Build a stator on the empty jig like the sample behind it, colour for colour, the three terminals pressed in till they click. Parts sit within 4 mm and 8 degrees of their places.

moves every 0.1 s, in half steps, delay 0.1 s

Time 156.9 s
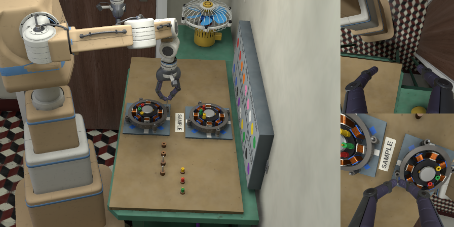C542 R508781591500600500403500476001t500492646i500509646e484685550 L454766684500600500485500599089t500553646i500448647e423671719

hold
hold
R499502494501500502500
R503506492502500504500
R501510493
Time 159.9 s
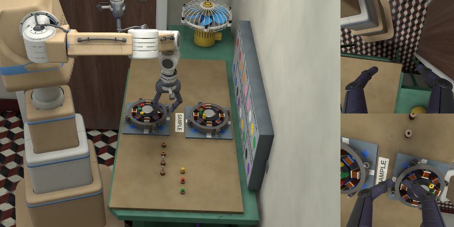C542 R508784573499600501401499489021t500482646i500519647e486684532 L454766684500600500485500599089t500553646i500448647e423671719

R489494380498530501500
R490498382497530499500
R492502381497530499500e474496412
R493504392498526501500e475496428
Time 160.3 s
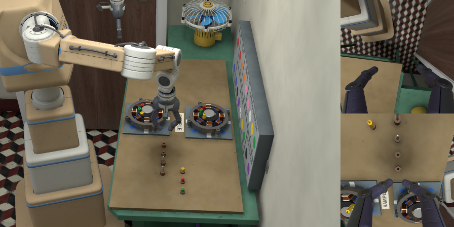C542 R506783547500600501401500511019t500482646i500518647e483683507 L454766684500600500485500599089t500553646i500448647e423671719

R493508410500518500500
R494512434499512498500
R494520456498508501500
R496518475498504501500
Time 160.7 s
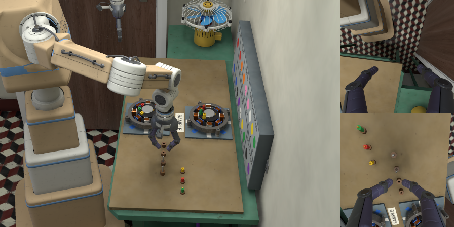C542 R505785527500600501404500526019t500482646i500518647e477683492 L454766683500600500485500599089t500553646i500448647e423671719

hold
hold
hold
hold
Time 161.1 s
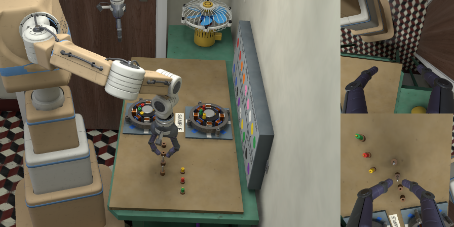C542 R505788523500600500404500528019t500482646i500518647e476685491 L454766683500600500485500599089t500553646i500448647e423671719

hold
R498496505
hold
hold
hold
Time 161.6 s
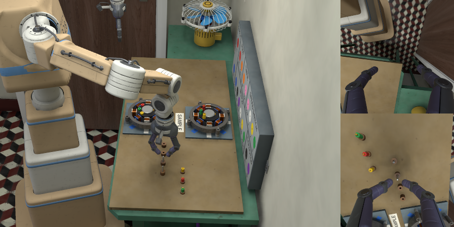C542 R505788524500600500404500528019t500482646i500518647e476685492 L454766683500600500485500599089t500553646i500448647e423671719

R498510501
R498522501500502500500
R496522502
R498514501
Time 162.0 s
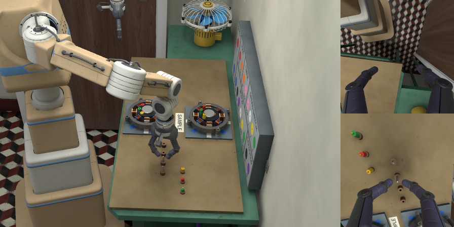C542 R505791524499600500404500529019t500482646i500518647e477686493 L454766683500600500485500599089t500553646i500448647e423671719

R496506500
hold
hold
hold
Rt500506500i500494500
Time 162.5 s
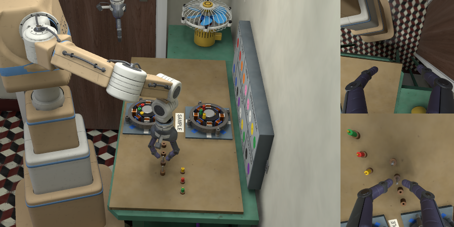C542 R505793524500600500404500529019t500482646i500518647e477688493 L454766683500600500485500599089t500553646i500448647e423671719

hold
Rt500506500i500494500
Rt500506500i500494500
Rt500506500i500494500
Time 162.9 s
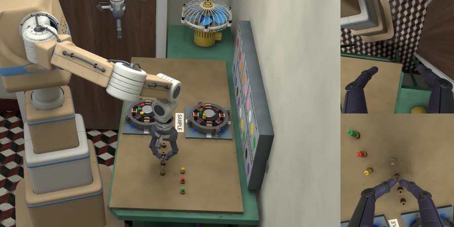C542 R505793524500600500404500529007t500489646i500512647e477688493 L454766683500600500485500599089t500553646i500448647e423671719

Rt500506500i500494500
R498496501t500503499i500495498
R498492501t500505497i500490495
R498488501
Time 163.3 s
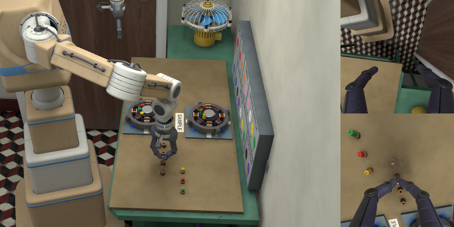C542 R505792524500600500404500529002t500492647i500510648e477688493 L454766683500600500485500599089t500553646i500448647e423671719

R497486499t500508496i500489495
R497488499t500508497
hold
hold
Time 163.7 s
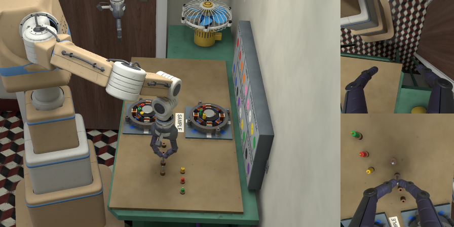C542 R505790524500600500404500529001t500492646i500509647e476686492 L454766683500600500485500599089t500553646i500448647e423671719

hold
R498492501
R498486501
R496480500
R496474502
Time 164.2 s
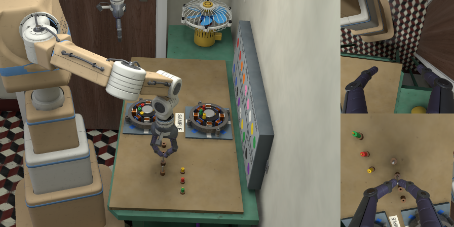C542 R505789524500600500404500529001t500492647i500509647e476686492 L454766683500600500485500599089t500553646i500448647e423671719

R494466514500496500500
R489460532500492500500
R479462560500486500500e518476531
R473468585500480500500
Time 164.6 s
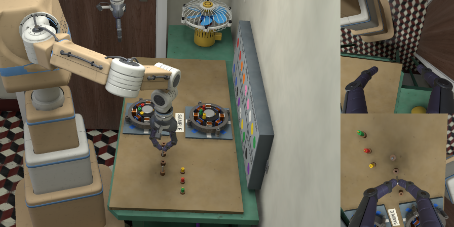C542 R504783528500600500403500526001t500492647i500509647e476682492 L454766683500600500485500599089t500553646i500448647e423671719

R470474596500474500500
R469476598500472500500
R466480598500470500500
R466484598500468500500
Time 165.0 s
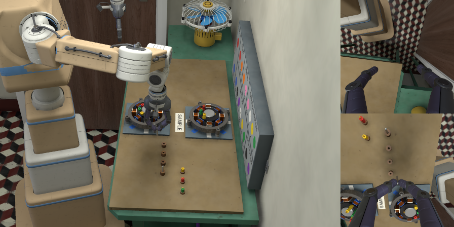C542 R498777548500600500400500508001t500492647i500509647e482679505 L454766684500600500485500599089t500553646i500448647e423671719

R468486597501468502500
R469488598501468502500e512490595
R469490598500468500500
R468492601502468499500
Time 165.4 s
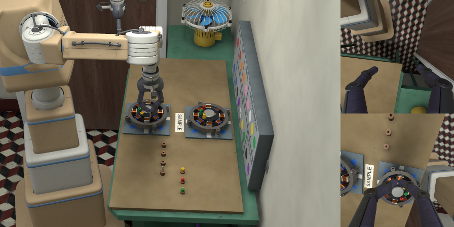C542 R491775569500600500401500483001t500492647i500509647e486678524 L454766684500600500485500599089t500553646i500448647e423671719

R467498599503470501500
R468504597503474501500
R472510588502478499500
R476518572500482500500
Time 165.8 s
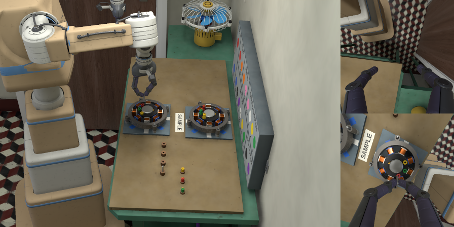C542 R485775591500600500408500462001t500492647i500509647e485678545 L454766684500600500485500599089t500553646i500448647e423671719

R484526544500488500500
R492528520502494499500
R497518504
R499504498501500497500
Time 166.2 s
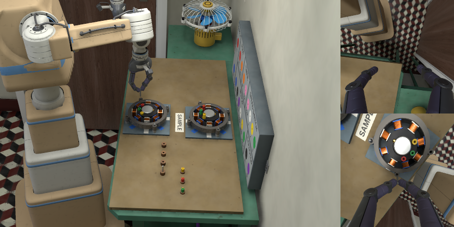C542 R481780603499600499412499453001t500492647i500509647e481683557 L454766684500600500485500599089t500553646i500448647e423671719

hold
hold
hold
hold
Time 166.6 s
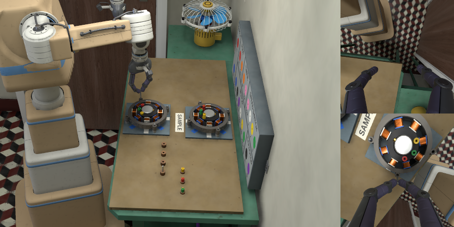C542 R481781603500600500412500453001t500492647i500509647e481684557 L454766684500600500485500599089t500553646i500448647e423671719

R499498494
R498498492
hold
hold
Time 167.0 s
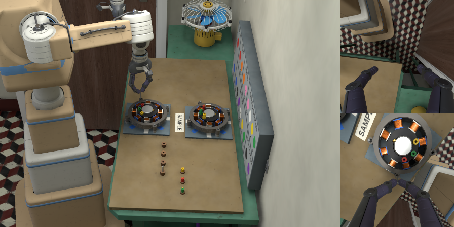C542 R481781603500600500412500453001t500492647i500509647e481684556 L454766684500600500485500599089t500553646i500448647e423671719

R499502498499500503500
R502506499498500505500
R502510499
R499512498
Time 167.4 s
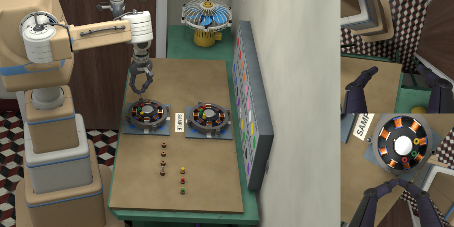C542 R482782603498600499412498453001t500492647i500509647e481684557 L454766684500600500485500599089t500553646i500448647e423671719

R496514497
R496516497
R498518496
R498518496
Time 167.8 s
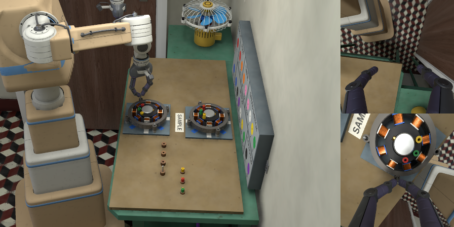C542 R481786603498600499412498453001t500492647i500509647e480687558 L454766684500600500485500599089t500553646i500448647e423671719

R498514496
R497510499
R497504499
hold
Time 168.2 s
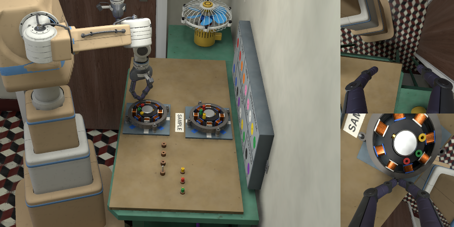C542 R481790603498600499412498453001t500492646i500509647e480690559 L454766684500600500485500599089t500553646i500448647e423671719

R498498496
hold
Rt500506497i500492497
Rt500502499i500497499
Rt500499500i500501500
Rt500497500i500503500
Rt500495500i500505500
Rt500490499i500509499
Rt500492500i500506500
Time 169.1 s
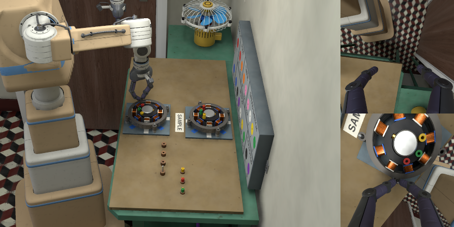C542 R482790603498600499412498453007t500489646i500512647e480690558 L454766684500600500485500599089t500553646i500448647e423671719

Rt500496500i500503500
R498494496
R500476487500504500500
R505458470500508500500
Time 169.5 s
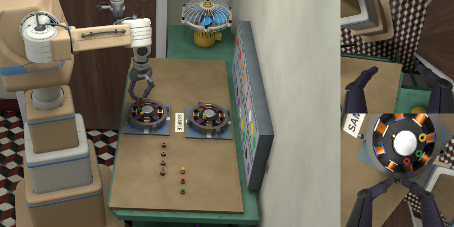C542 R481790603498600499412498453020t500481646i500518647e480690558 L454766684500600500485500599089t500553646i500448647e423671719

R513458437502518499500
R522468406500526500500e528474412
R527478388500532500500e522480397
R528486383500538500500e514488390
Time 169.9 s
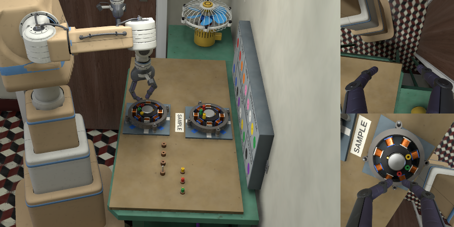C542 R485782590499600500407499464019t500482646i500518647e485684544 L454766684500600500485500599089t500553646i500448647e423671719

R528492383500542500500e503492391
R527496379500544500500e495492388
R528498378500544500500e484496392
R528500378498544501500
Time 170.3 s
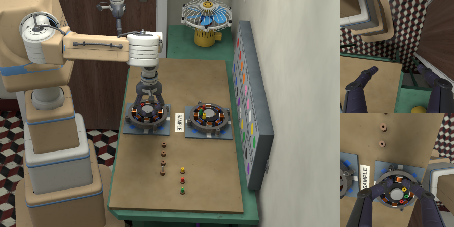C542 R491780564499600501400499495019t500482646i500518647e486681519 L454766684500600500485500599089t500553646i500448647e423671719

R528502383497544499500
R528506385499542498500
R527508384499540498500
R525510389499534498500
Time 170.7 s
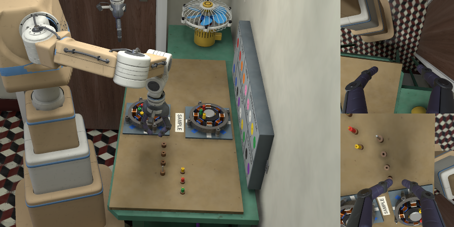C542 R498781538499600501404499528019t500482646i500518647e479682497 L454766684500600500485500599089t500553646i500448647e423671719

R521512404497528499500
R518516424497522499500
R512520449499514498500
R506522468499508498500
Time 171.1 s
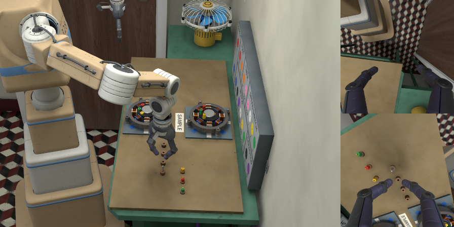C542 R503785517500600500413500549019t500482646i500518647e472684485 L454766683500600500485500599089t500553646i500448647e423671719

R502512486
hold
hold
hold
hold
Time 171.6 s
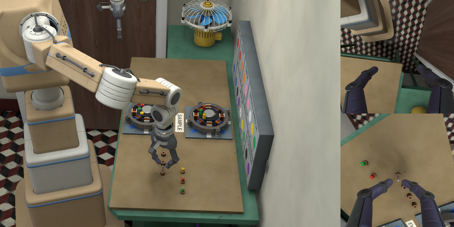C542 R505788512500600500415500552019t500482646i500518647e471686484 L454766683500600500485500599089t500553646i500448647e423671719

hold
R498496505e507492510
Re510494511
hold
R496496502
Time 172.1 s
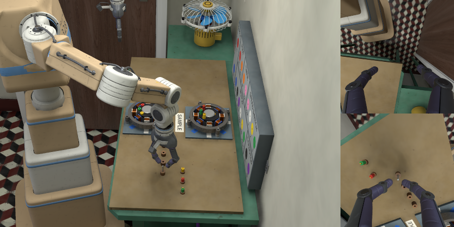C542 R505788513500600500415500552019t500482646i500518647e471685485 L454766683500600500485500599089t500553646i500448647e423671719

hold
hold
R496506502
R495518503
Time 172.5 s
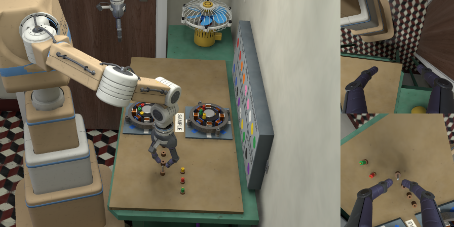C542 R505788513500600500415500552019t500482646i500518647e471685485 L454766683500600500485500599089t500553646i500448647e423671719

R496520502
R497516499
R497508499500502500500
hold
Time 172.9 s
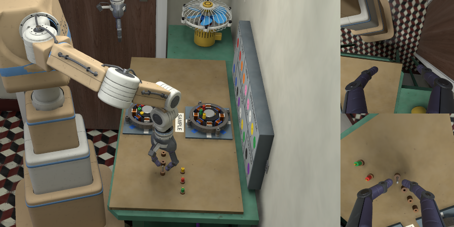C542 R504793513500600500415500552019t500482646i500518647e472687486 L454766683500600500485500599089t500553646i500448647e423671719

R496498502500500500500
hold
R498496501t500503500i500497500
Rt500505500i500494500
Rt500505500i500494500
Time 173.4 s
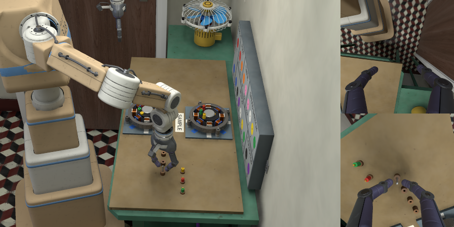C542 R504793513500600500415500552016t500483646i500517647e472687486 L454766683500600500485500599089t500553646i500448647e423671719

Rt500505500i500494500
Rt500505500i500494500
Rt500505500i500494500
Rt500505500i500494499
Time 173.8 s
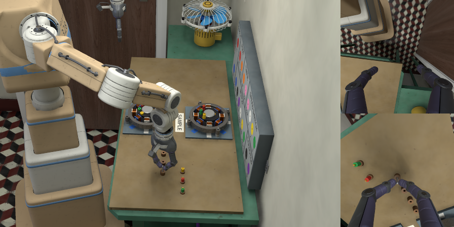C542 R504793513500600500415500552003t500490646i500510647e472687486 L454766683500600500485500599089t500553646i500448647e423671719

R497494499t500503498i500495497
R497490499t500505497i500490495
R496488502
R496486502t500506497
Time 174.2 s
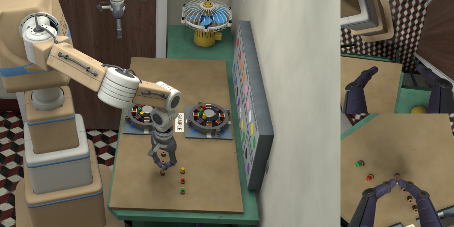C542 R504792513500600500415500552001t500490646i500508647e472687486 L454766683500600500485500599089t500553646i500448647e423671719

hold
R498494501
hold
hold
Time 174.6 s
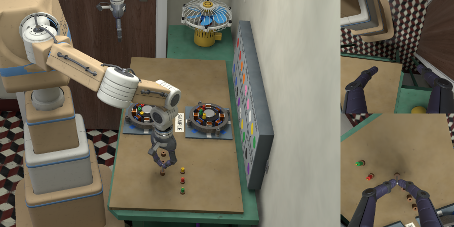C542 R504791513500600500415500552001t500491646i500508647e472686485 L454766683500600500485500599089t500553646i500448647e423671719

R497490499
R497484499
R496480502
R496476504500498500500
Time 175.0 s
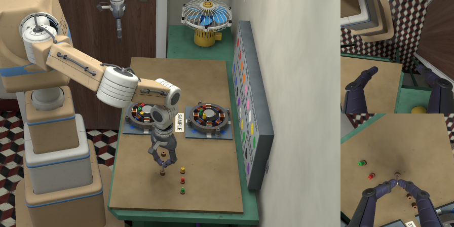C542 R504789513500600500415500552001t500491646i500508647e471686485 L454766683500600500485500599089t500553646i500448647e423671719

R490466516500494500500
R479460535500488500500
R466466557500476500500
R456474573500468500500
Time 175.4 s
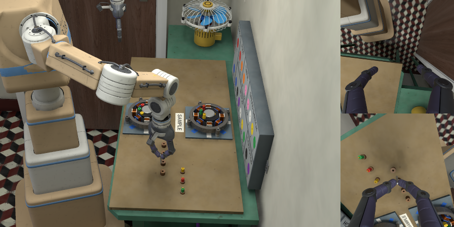C542 R502782518500600500411500546001t500491646i500508647e471683484 L454766683500600500485500599089t500553646i500448647e423671719

R454480581500464500500
R455484576499464503500
R459488570499464503500
R459490570500462500500
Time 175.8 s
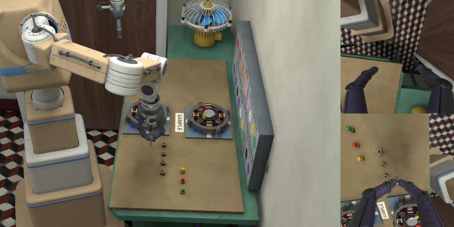C542 R492779535500600500402500521001t500491646i500508647e476681491 L454766683500600500485500599089t500553646i500448647e423671719

R460492567502462499500
R462492566501464502500
R462492566501464502500
R460494567500464500500
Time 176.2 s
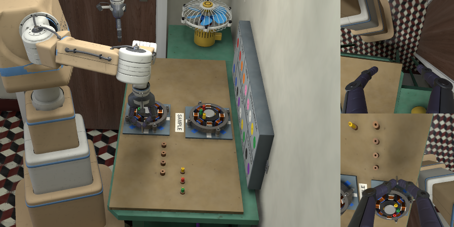C542 R484777550500600500400500492001t500491646i500508647e482681503 L454766683500600500485500599089t500553646i500448647e423671719

R457496571500464500500e521500577
R456496573501464502500e516496581
R456500573503466501500
R457506571502470499500
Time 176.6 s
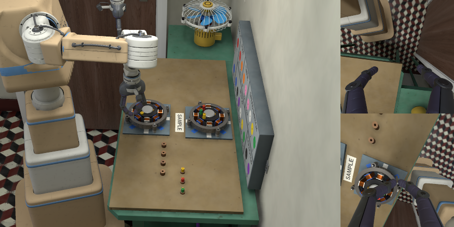C542 R475777566500600500406500465001t500491646i500508647e486680519 L454766684500600500485500599089t500553646i500448647e423671719

R468514552500480500500
R481520530500490500500
R492514511
R496504502503498501500
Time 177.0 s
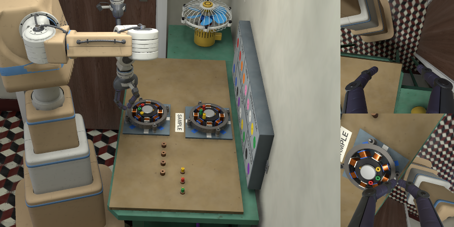C542 R469781576500600499412500453001t500491646i500508647e486684534 L454766684500600500485500599089t500553646i500448647e423671719

hold
hold
hold
hold
R500498496
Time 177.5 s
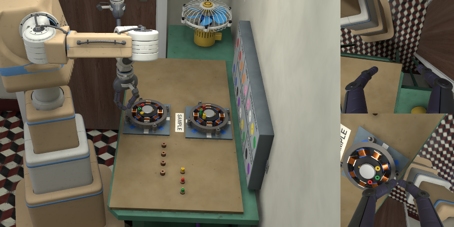C542 R469781577500600500412500452001t500491646i500508647e486685534 L454766684500600500485500599089t500553646i500448647e423671719

R499498494
hold
R498498496499500498500
hold
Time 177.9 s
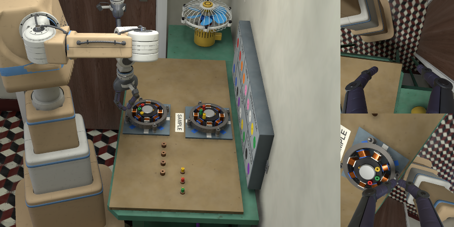C542 R469781576500600500412500452001t500491646i500508647e486685533 L454766684500600500485500599089t500553646i500448647e423671719

hold
R499502498497500504500
R500506500495500507500
R498510501496500506500
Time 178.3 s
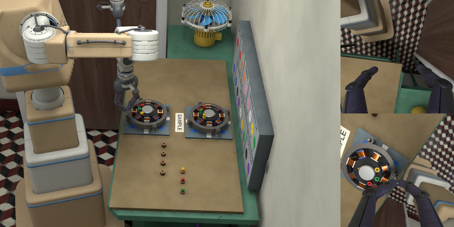C542 R469782576498600499412498452001t500491646i500508647e486685534 L454766684500600500485500599089t500553646i500448647e423671719

R497514499
R496516497
R498518496
R499518498
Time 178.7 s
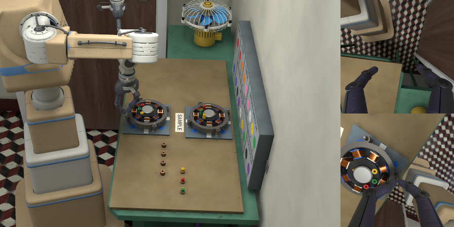C542 R469785576496600497412495452001t500491646i500508647e486687535 L454766684500600500485500599089t500553646i500448647e423671719

R497518499
R496514497
R499510498
R499504498
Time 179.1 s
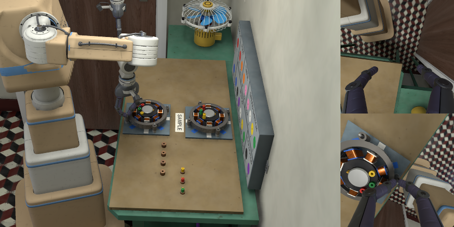C542 R469789576496600497412495452001t500491646i500508647e486690535 L454766684500600500485500599089t500553646i500448647e423671719

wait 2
Rt500503499i500495498
Rt500501500i500499500
Rt500498500i500502500
Rt500495500i500504500
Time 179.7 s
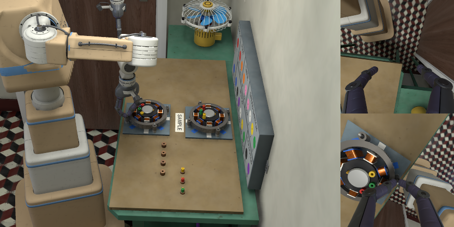C542 R469790576496600498412496452001t500491645i500509647e486691535 L454766684500600500485500599089t500553646i500448647e423671719

Rt500489500i500509499
Rt500488501
Rt500488502
Rt500491502i500502500
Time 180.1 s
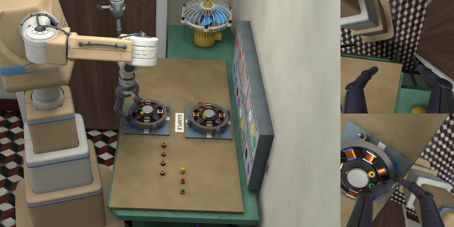C542 R469790576496600498412496452016t500484645i500517646e486691535 L454766684500600500485500599089t500553646i500448647e423671719

R503488492500504500500t500492502
R511470477500510500500t500501500
R527464451500524500500t500505500
R546472421500540500500
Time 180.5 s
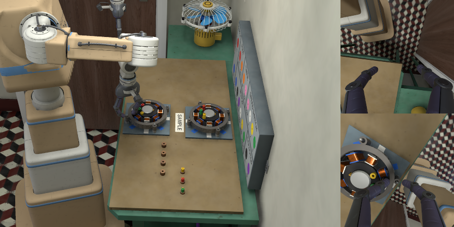C542 R471787574496600498411496455026t500475646i500519646e486689532 L454766684500600500485500599089t500553646i500448647e423671719

R558484402501554497500t500503500e489480394
R564490392501564497500e479484392
R566494391499570498500e471492398
R563498394499572498500e466496410
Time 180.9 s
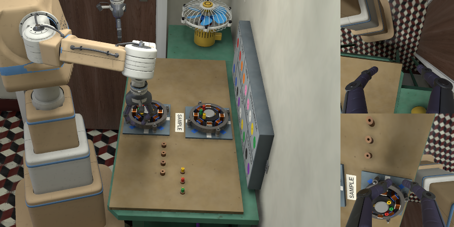C542 R483783554497600500400497493021t500481646i500519646e484684509 L454766684500600500485500599089t500553646i500448647e423671719

R562500395499574498500
R562502395499574498500
R561504398498574496500
R562506400496574497500
